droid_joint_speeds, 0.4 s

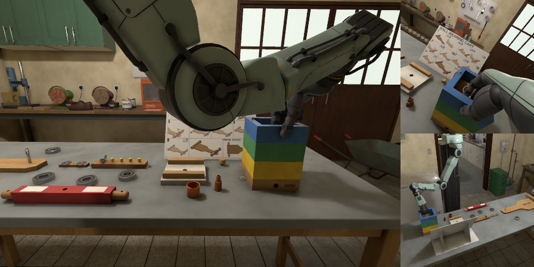R joints 72 31 82 42 -101 -54, 393 -495 199, 7 16 -99, 100 -5 7, 14, tips 18 41 150, 29 75 149, 4 74 148, -13 48 79. Torso joints 772. Camera -97 -208 325, 96 -9 -26, -9 -100 1

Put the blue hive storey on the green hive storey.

[0.00, 0.01, -0.01, -0.01, 0.00, 0.00, 0.74, -0.008, -0.081, 0.014, 0.003, 0.048, 0.010, -0.002, 0.047, 0.011, 0.000, 0.000, 0.000, 0.000]
